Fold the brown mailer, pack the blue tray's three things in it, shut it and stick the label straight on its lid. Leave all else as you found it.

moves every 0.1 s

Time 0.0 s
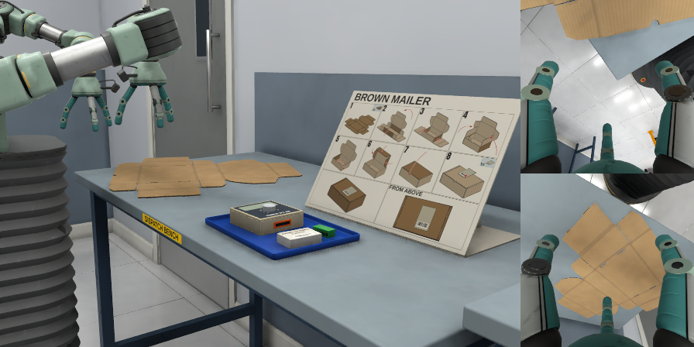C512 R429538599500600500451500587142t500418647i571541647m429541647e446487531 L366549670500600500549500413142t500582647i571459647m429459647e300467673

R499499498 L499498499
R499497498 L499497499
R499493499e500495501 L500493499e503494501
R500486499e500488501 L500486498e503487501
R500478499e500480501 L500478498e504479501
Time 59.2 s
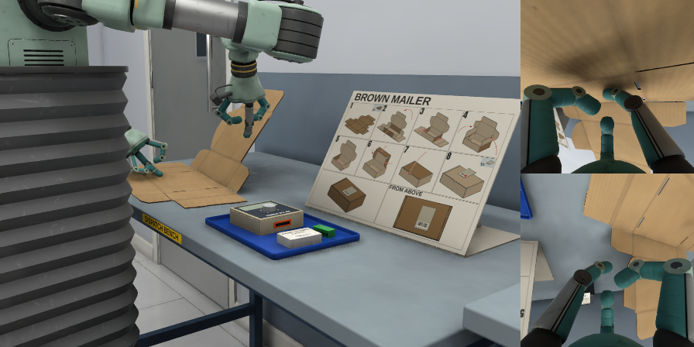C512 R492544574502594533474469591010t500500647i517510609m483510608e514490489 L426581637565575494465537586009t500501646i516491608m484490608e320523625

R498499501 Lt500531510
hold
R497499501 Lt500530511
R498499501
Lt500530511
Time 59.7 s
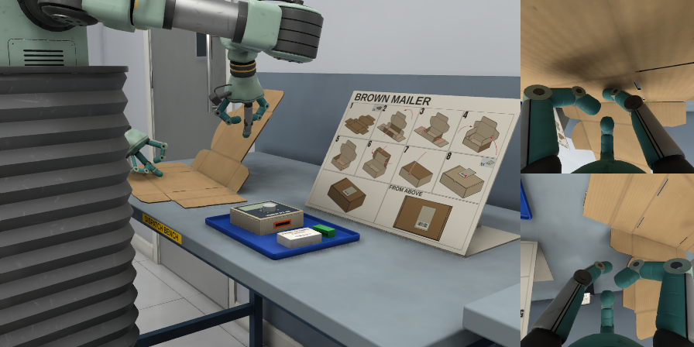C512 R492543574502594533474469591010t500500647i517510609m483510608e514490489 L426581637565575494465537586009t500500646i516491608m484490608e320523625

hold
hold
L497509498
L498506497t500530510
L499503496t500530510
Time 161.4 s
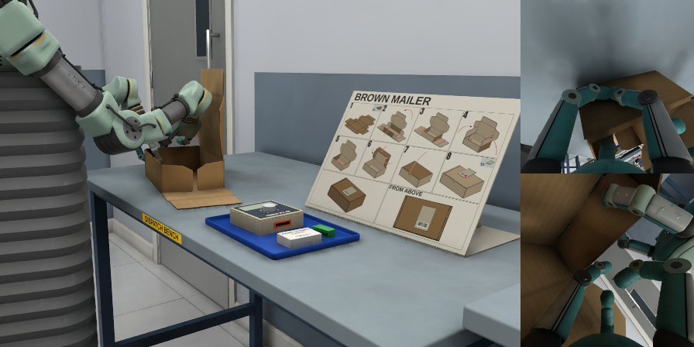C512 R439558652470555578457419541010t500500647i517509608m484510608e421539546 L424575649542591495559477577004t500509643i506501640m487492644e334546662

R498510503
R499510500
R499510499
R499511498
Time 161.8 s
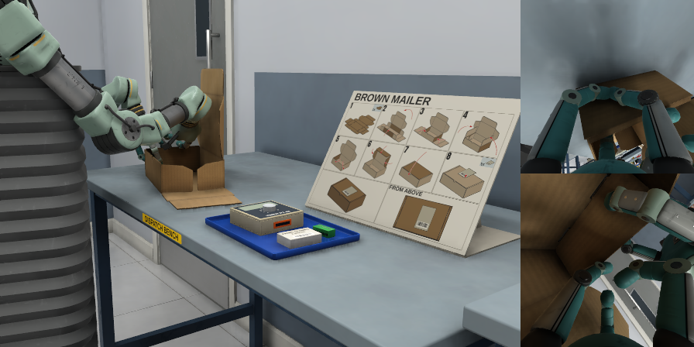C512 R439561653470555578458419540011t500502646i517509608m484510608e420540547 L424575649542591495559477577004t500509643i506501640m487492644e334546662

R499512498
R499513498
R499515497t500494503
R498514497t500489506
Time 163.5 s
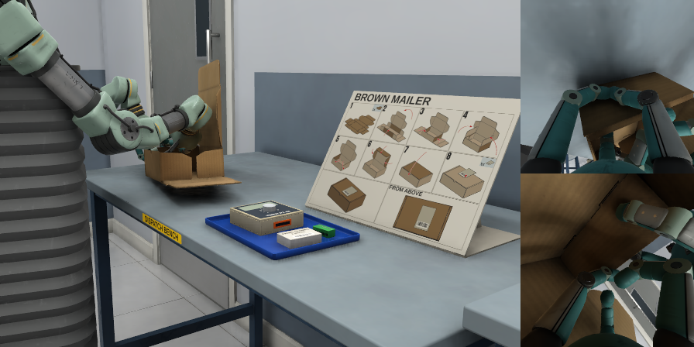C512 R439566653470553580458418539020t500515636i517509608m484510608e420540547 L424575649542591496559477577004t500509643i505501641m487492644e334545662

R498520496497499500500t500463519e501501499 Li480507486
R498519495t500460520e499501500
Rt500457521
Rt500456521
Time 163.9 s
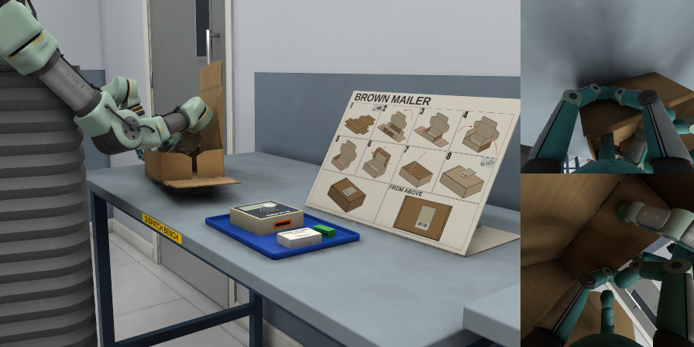C512 R439566653470552580458417538020t500516635i517509608m484510608e421540546 L424576649542591496559477577004t500509643i505501641m487492644e334546662

hold
Rt500456521
Rt500455521
R499518495
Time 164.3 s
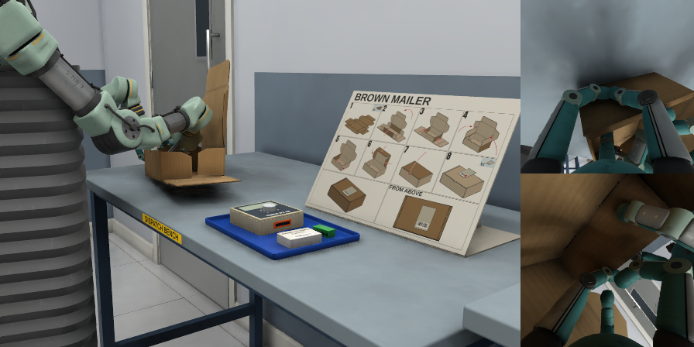C512 R439566653469552580459417538020t500515636i517509608m484510608e421539546 L424576649542591496559477577004t500509643i505501641m487492644e334546662

R499519493t500455521
R500519492t500454520
R500520491
R500520491t500453520
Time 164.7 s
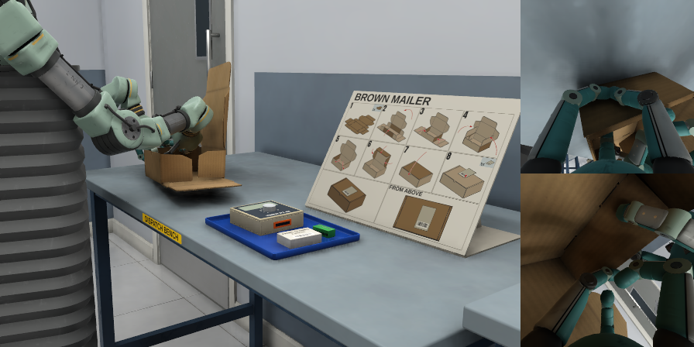C512 R439566653469552580459417538020t500515637i517509608m484510608e421540546 L424576649542591496559477577004t500509643i505501641m487492644e334546662

R500521490t500453520
R500521491
hold
Rt500452519
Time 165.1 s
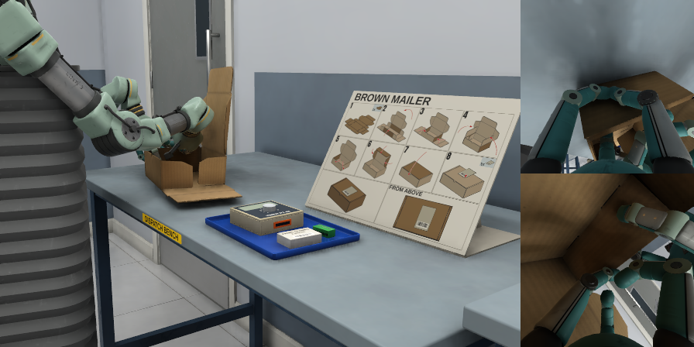C512 R440566651469551580459417537020t500516638i517509608m484510608e421540545 L424576649542591495559477577004t500509643i505501641m487492644e334546662

hold
hold
Rt500452520
Lm524515482
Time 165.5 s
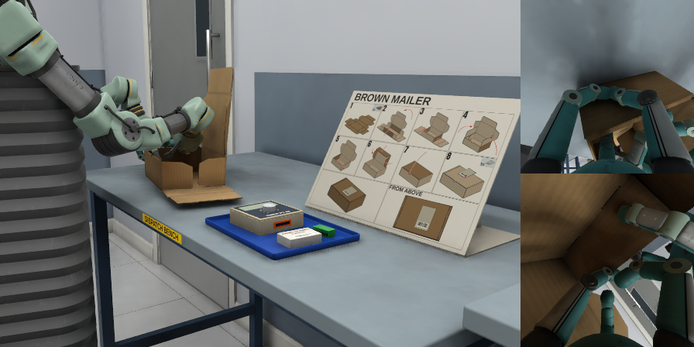C512 R440566651469551580459417538020t500516637i517509608m484510608e421540545 L424576649542591495559477577004t500509643i505501640m487492644e334546662

L501501499t500484491i481506488m522514484
R499522495 L501502498i482506489m521513485
R499523494 L501503498t500485492i483505490m520513486
R499525494 L501504498t500486492i484505490
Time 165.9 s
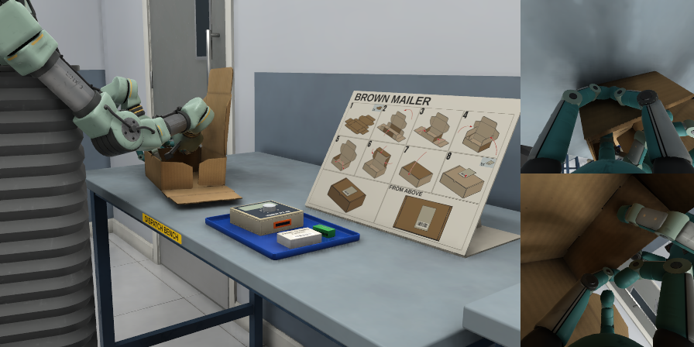C512 R440566651469551580459417537020t500516637i517509608m484510608e421540545 L424576649542591496559476577004t500509644i505501641m487491645e334546662

R499525494 L501505498
R499526494 L501506498m519512487
R499526494 Li484505491
hold
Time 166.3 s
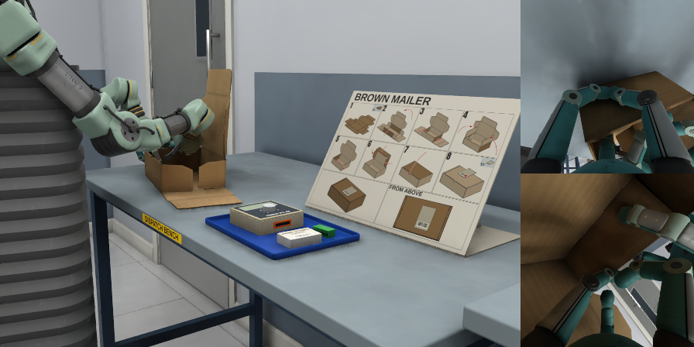C512 R440567651469551580459417537022t500518636i517509608m484510608e421540544 L424576649542591495559476577004t500509644i506501641m487492645e334546662

Rt500450521 Lt500487492i485504491
hold
Rt500450521
hold
Lt500487493i486505491m518511488
R497519496 Lt500494497i493502496m509506495
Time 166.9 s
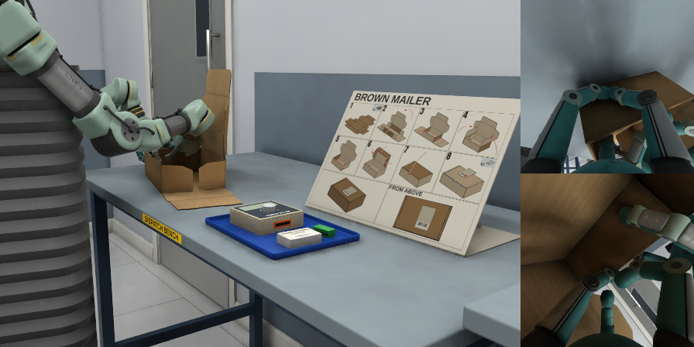C512 R440567651469551580459417537022t500519636i517509608m484510608e421540544 L424576648542591495559476577004t500509644i506501641m487492645e334546662

R497512498 L500503499t500501500i500500501m500500501
R496506499 L500502500t500502500i501499500m499499500
R496500501 L500500500t500502500i502499500m498498500
R496496501 Lt500503500i503498500m497498500
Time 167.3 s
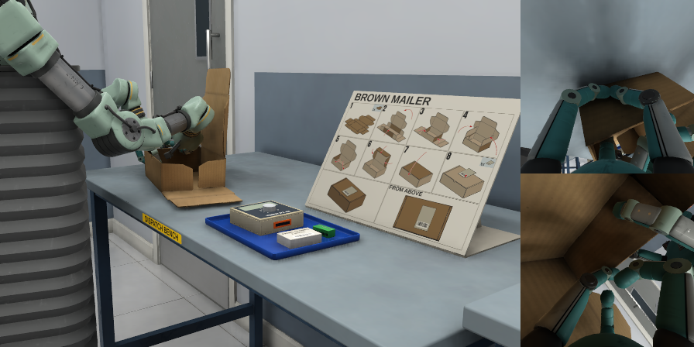C512 R440565651469552579459417538018t500512640i517509608m484510608e422540544 L424577649542591495560477577008t500512644i507501641m485491645e334546661

R497493501 L500497500t500511501i511492503m491495501
R498490501 L500491500t500521502i517487504m487493501
R500488500t500461512 L499483501t500522501i516487504m490495501
R502484491495503498500t500463510 L498472501t500511501i511491503e507488516
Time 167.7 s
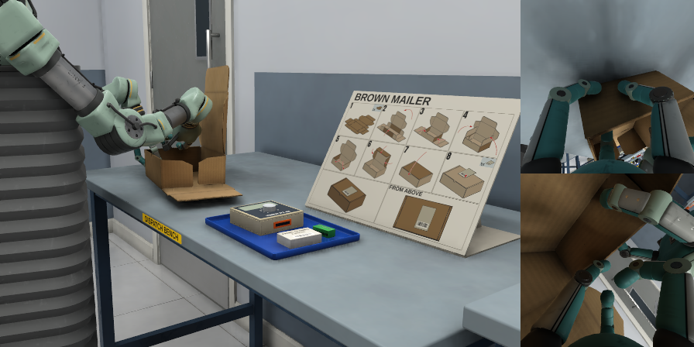C512 R439560652469553579458418539013t500494650i517509608m484510608e423539545 L424575649542591495560477577039t500530646i521490645m475485646e334545663

R504482477490505498500t500468507 L497462501t500502501i506495502e511482523
R506482459485507497500t500475504 L499455498499496501500i503497501e519477527
R508484442481507497500t500483502 L502454495498491504500e530471530
R509482433480507498500t500519495 L508461489496483507500t500499500
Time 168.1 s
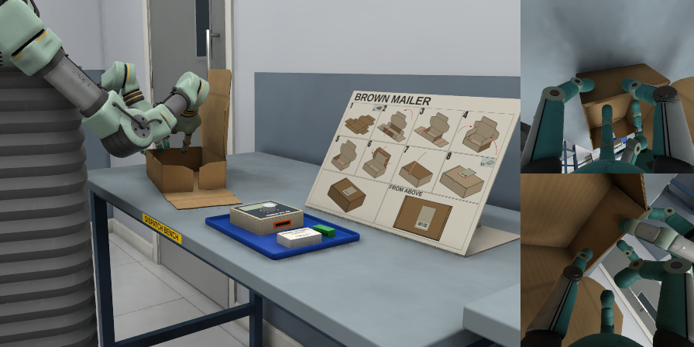C512 R441555642475564573459425552033t500464657i517509608m484510608e428539538 L424563649541591495557479579047t500533647i527485647m473484646e339539671

R509486427479506498500t500527493 L513473484494476511500i501499500
R509489425479506499500t500525493 L518483481493470513500
R510490425479506499500t500515495e536478455 L520489481493467514500
R511491425479506499500t500511495e535474455 L521491481493466514500
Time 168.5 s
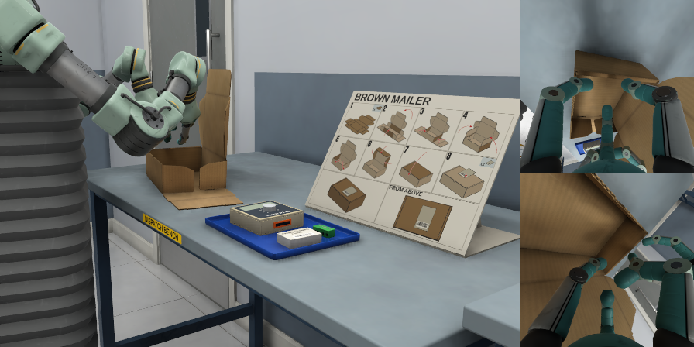C512 R444552619481579558462439570014t500493650i517509608m484510608e439534523 L429556644530595499534491594047t500532647i528484647m473484646e357529677

R511492425479506498500e533470455 L521492481492466514500
R515497426480505495500e529470454 L521491480492466514500
R521503428481505492500e522474454 L521491479492466514500
R527512432483504488500e513483456 L521491479492465514500
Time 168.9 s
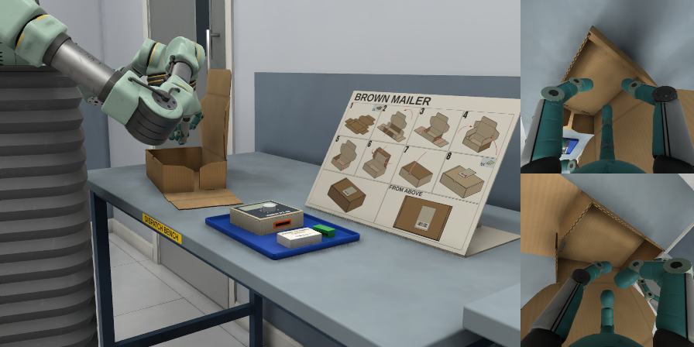C512 R449552596488591541465458584010t500500647i517509608m484510608e449526508 L435554638515599498498502600047t500532647i528484647m473484646e373520678

R532518436485503485500e505491458 L521492479492465514500
R527518449489501486500 L517493484494472511500
R517512468 L511495489496482507500
hold
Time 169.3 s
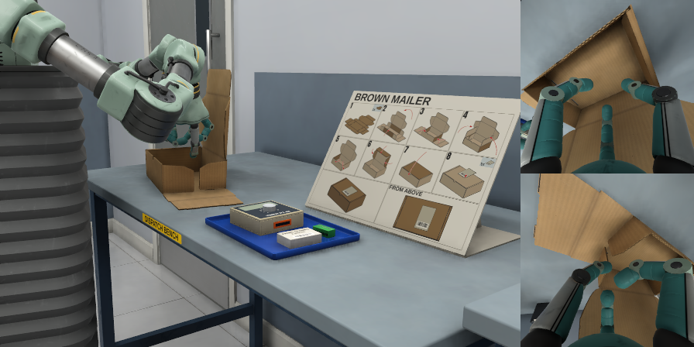C512 R459557578502596529462474589010t500500646i517509608m484510608e449524496 L441552632503600494466507594047t500532647i528484647m473484646e385513676

hold
hold
hold
hold
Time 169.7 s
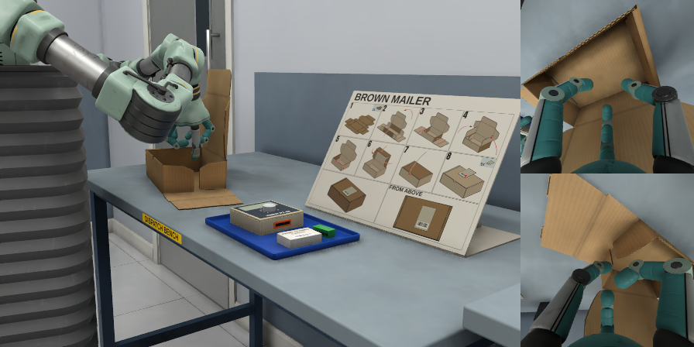C512 R459558577504596528462476589010t500500646i517509608m484510608e449524495 L441552632503600493463507593047t500532647i528484647m473484646e385513675

hold
hold
L498498499
L497498499
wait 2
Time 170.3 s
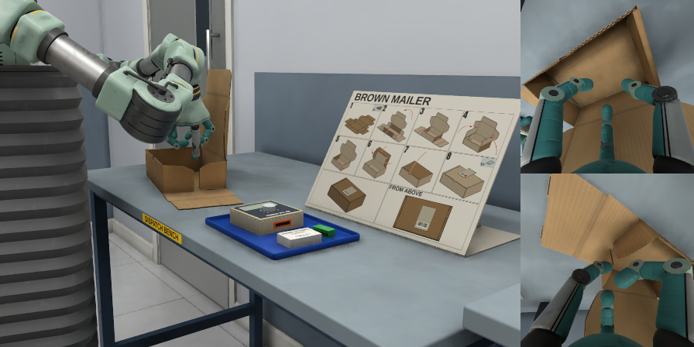C512 R459558577504596528462476589010t500500646i517509608m484510608e449524495 L441552631503600493464507593047t500532647i528484647m473484646e385513676

hold
Lt500499500
Lt500485500i496501502m501501503
Lt500468500i493502506m506504507
Lt500450492i488503508m510507508
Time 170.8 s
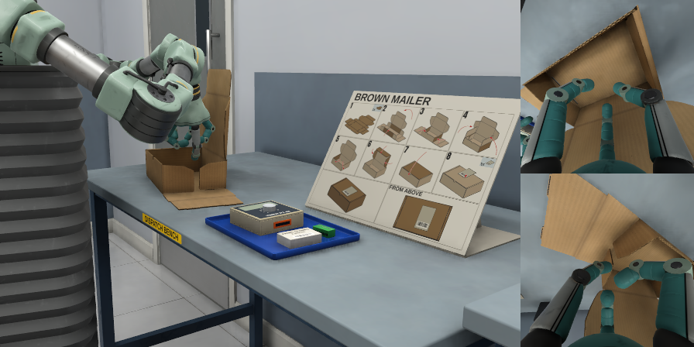C512 R459558577504596528462476589010t500500646i517509608m484510608e449524495 L441552631503600493464507593031t500512648i525484651m474485651e385513676

Lt500449484i491501507m508505506
Lt500464483i491502502m508505502
Li494502500
Lt500493494
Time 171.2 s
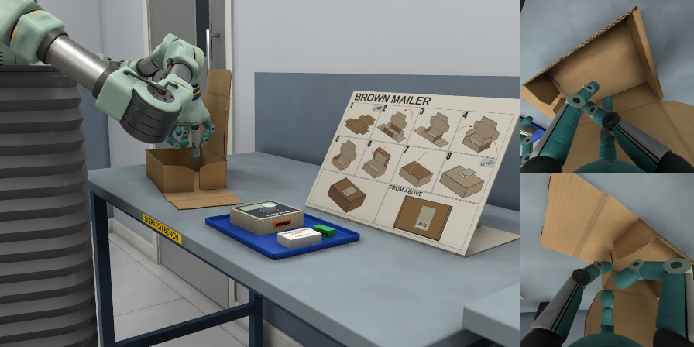C512 R459558577504596528462476589010t500500646i517509608m484510608e449524495 L441552631503600493464507593032t500468631i516486655m483490655e385513676

Lt500502502i496503497m504503496
Lt500512508i495505484m506503483
Lt500525514i499505465m504502466
Lt500526513i505502458m496497458
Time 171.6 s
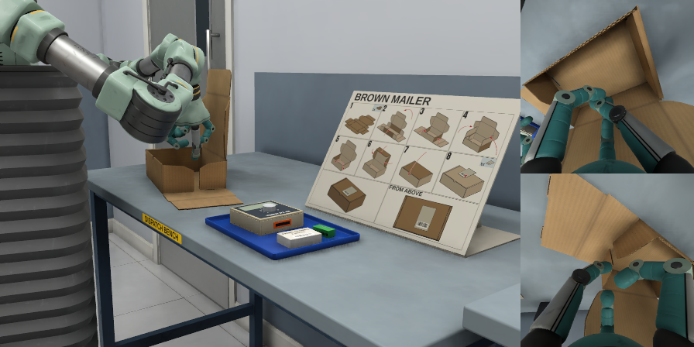C512 R459558577504596528462476589010t500500646i517509608m484510608e449524495 L441552631503600493464507593013t500478637i510494634m490496633e385513676

Lt500523510i508498472m493495473
Lt500517508
Lt500508502i502497494m497497497
Lm498499496
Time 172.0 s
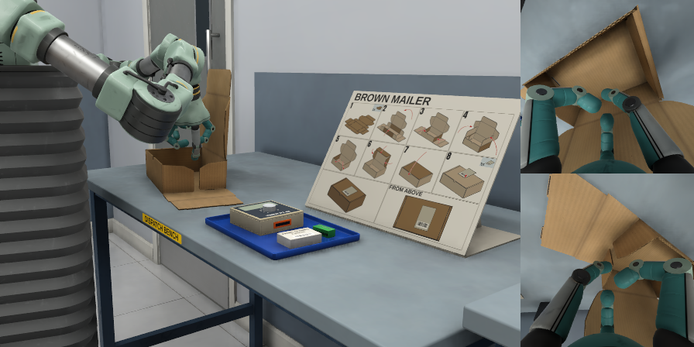C512 R459558577504596528462476589010t500500646i517509608m484510608e449524495 L441552631503600493464507593009t500499646i515491611m484491612e385513676

L499502499t500502500i501499496
L499516499500501500500i501500498
L500531499e492529486
L500543499e489538481
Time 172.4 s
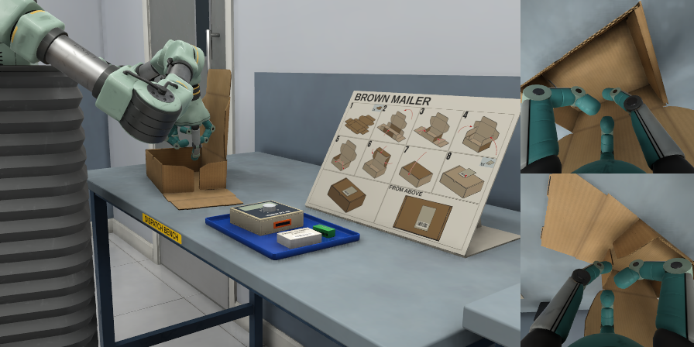C512 R459558577504596528462476589010t500500646i517509608m484510608e449524495 L441558632502600493464507593009t500500646i516491608m483490609e384516674

L500548499e487541478
L499549498e486540477
L499548498e486537477
L499541499e488531479
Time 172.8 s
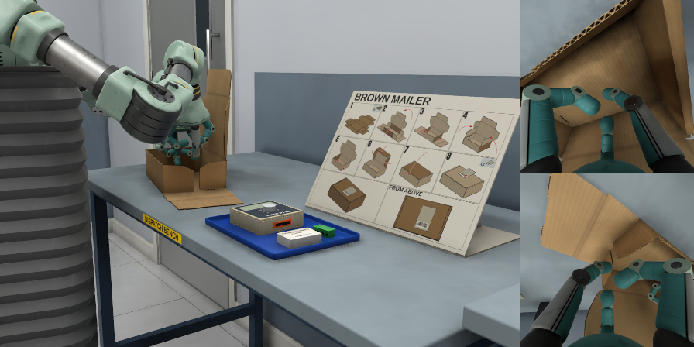C512 R459558577504596528462476589010t500500646i517509608m484510608e449524495 L441574631502600493464507593009t500500646i517491608m483490609e379529668

L499533499501501500500
L498524501
R502498500 L498517501
R513499502500501500500 L498512502500500499500
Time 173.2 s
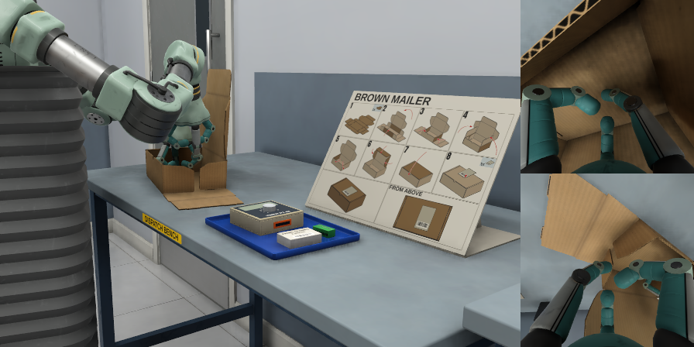C512 R460558577504596528462476589010t500500646i517509608m484510608e450524495 L441581632502600494465507593011t500497644i517491608m483490609e377534664

R524500505 L498512501t500502502
R533501506 L498514501
R537502506500501500500 L498516500t500504503
R537504506e501500516 L498517499t500507505
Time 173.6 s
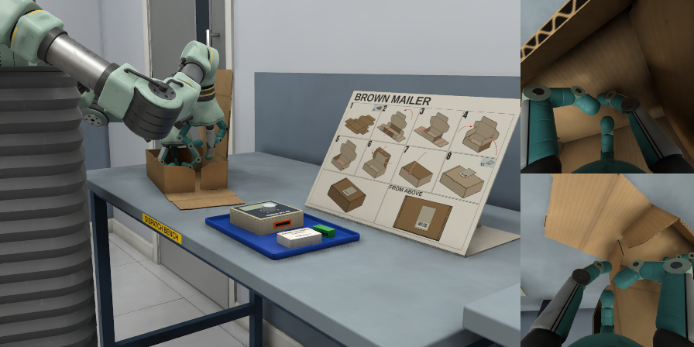C512 R470558579504596527463476590010t500500646i517509608m484510608e451523498 L441583633504600493465508593017t500489638i517491608m483490609e375536663

R536505509 L498517498
R533507513 Lt500512510
R525507512m499500500 L497513497t500516513
R500501497 Lt500518514
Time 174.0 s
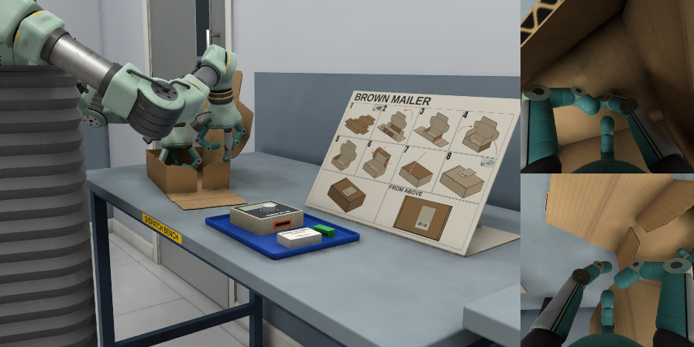C512 R479560583504596528463476590010t500500646i517509608m484510608e451523504 L441584634504600493465508593019t500485635i517491608m483490609e374536663

R475496479499498499500 Lt500521515
R461493466498490499500 Lt500524517
R461494462497480498500e496500463 Lt500526517
R471497466495469497500e497499473 Lt500529518
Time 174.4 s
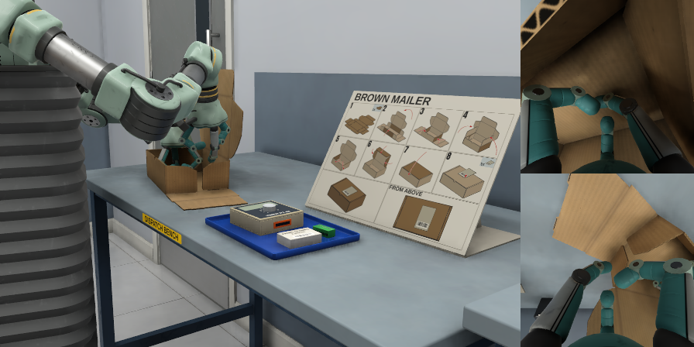C512 R469559573503596526452478585010t500500646i517509608m483510608e450523495 L441584634504600492465509593019t500486636i517491608m483490609e374536663

R480501472494461496500e498499483 Lt500530518
R489502478493456496500e500497490 Lt500532519
R493503480492454496500e502496495 Lt500534519
R495503481492454495500e502496497 Lt500536519
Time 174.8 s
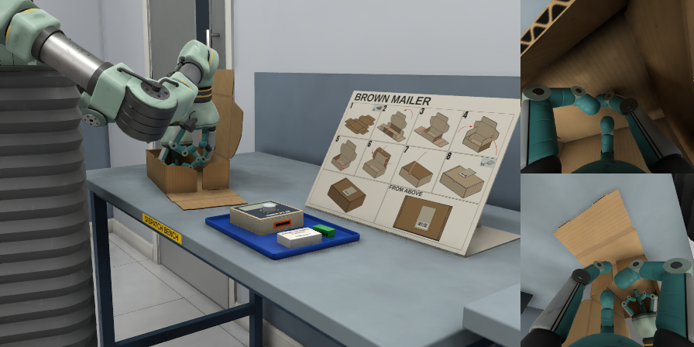C512 R464560566497598519417487554010t500500646i517509608m483510608e450523490 L441583633505600492465509593017t500488638i517491608m483490609e374536663

R495504481492454495500e501498497 Lt500539518
R495504482493453495500 Lt500539518
R495504483493456496500 Lt500541518
R497502488495469497500 Lt500541518
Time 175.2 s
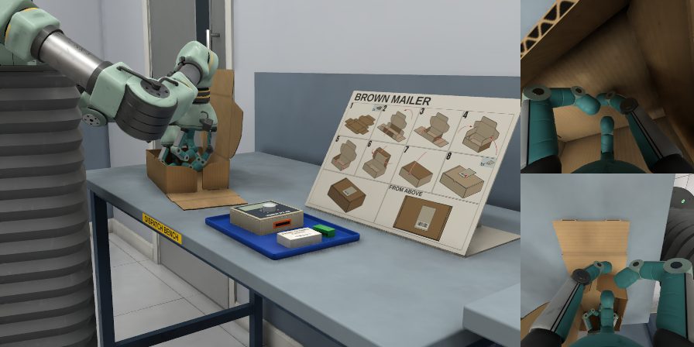C512 R463561559495599510401495509010t500500646i517509608m483510608e450522489 L441583633505600492465510593016t500490640i517491608m483490609e374536663

R498501494497483498500 Lt500543518
Lt500544517
R500500500 Lt500544517
hold
Lt500544517
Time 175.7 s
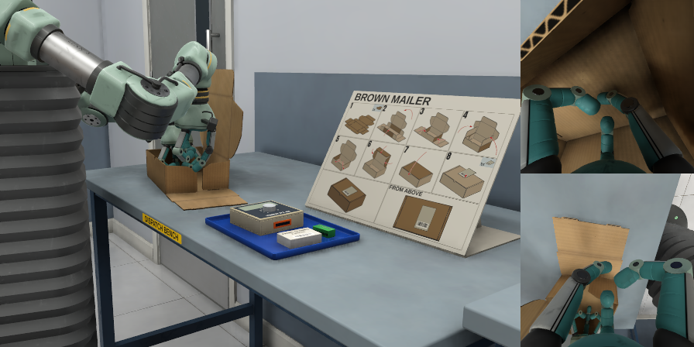C512 R462561558496600508400496499010t500500646i517509608m483510608e450522488 L442582633505600491465510593015t500491640i517491608m483490609e375536663

Rt500499501i500500501m500500501
Rt500486505i504502513m497502513
Rt500459509i519511533m481511533
Rt500437504i542524537m458524537
Rt500434495i550529525m450529525
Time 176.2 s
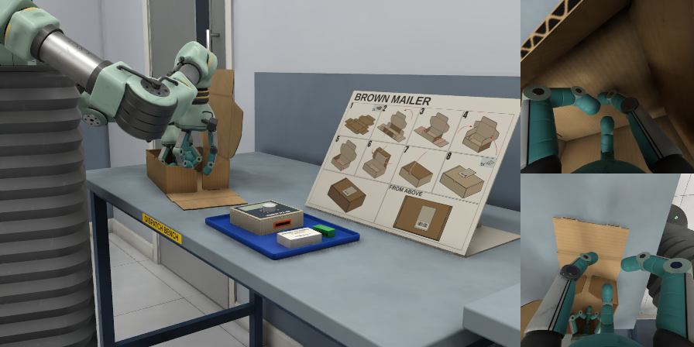C512 R462561558496600508400496499060t500463655i533519639m467519639e450522488 L442582632505600491465510593015t500491641i517491608m483490609e375536663

Ri537522508
Rt500477493i519511499
hold
Rm499501499
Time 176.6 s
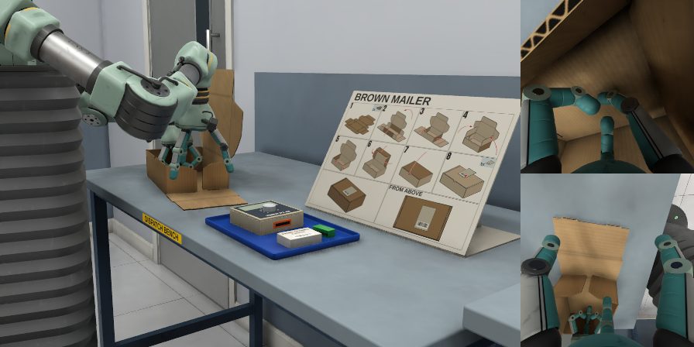C512 R462561558496600508400496499142t500419647i571541647m429541647e450522488 L442582632505600491465510593015t500491641i517491608m483490609e375536663

Rt500498500
R501502502t500500499
R506513507500499500500t500501500
R510524513500498500500t500501500
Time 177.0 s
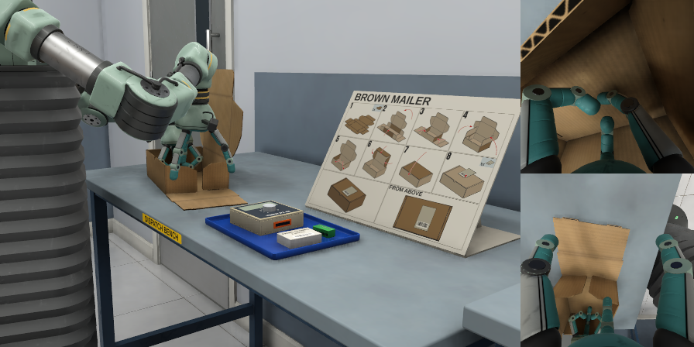C512 R463562558496600508400496499142t500418646i571541647m429541646e449523489 L442582632505600491465510593015t500492641i517491608m483490609e375536663

R509527522e488523526
R505523529500498500500e490520532
R499514535e494514536
R491508538e496508536
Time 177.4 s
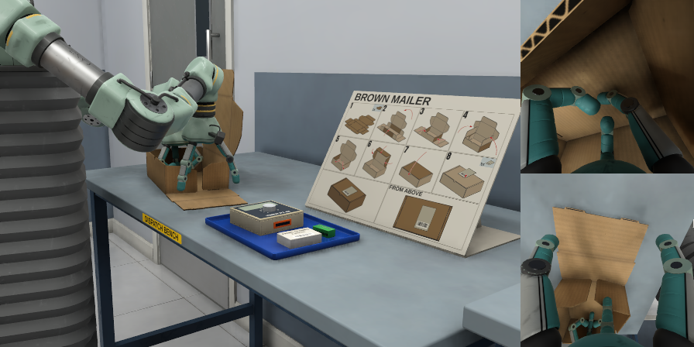C512 R465570566495600508400495497142t500418647i571541647m429541646e446529498 L442582632505600491465510593015t500492641i517491608m483490609e375536663

R483503538e498505533
R475501535e498503528
R469500528e497503521
R466499520m499500500e497503514
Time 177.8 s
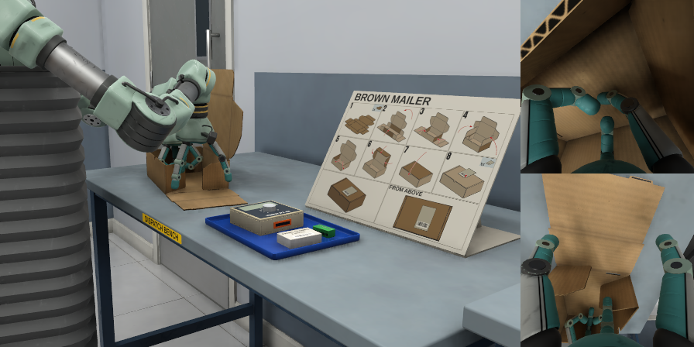C512 R458571577496600507400496497142t500418647i571541647m430541647e446530507 L442582632505600491465510593015t500492641i517491608m483490609e375536663

R468499512e497503508
R473500506e497503503
R481500503e498502501
R492500501e499501500
